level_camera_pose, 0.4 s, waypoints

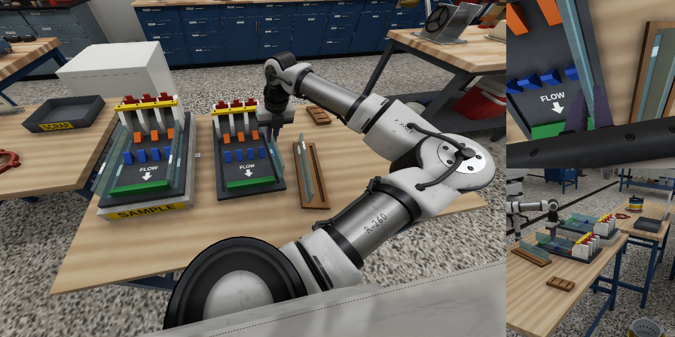R 65 396 449, 0 100 0, 98 0 18, 10. Base. Head -10 52. Camera 509, 0 78 62, 100 0 0
R516599362500600500598500518010 B500500500 E500500

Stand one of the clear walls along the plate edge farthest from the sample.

R516606362499600500598501518000
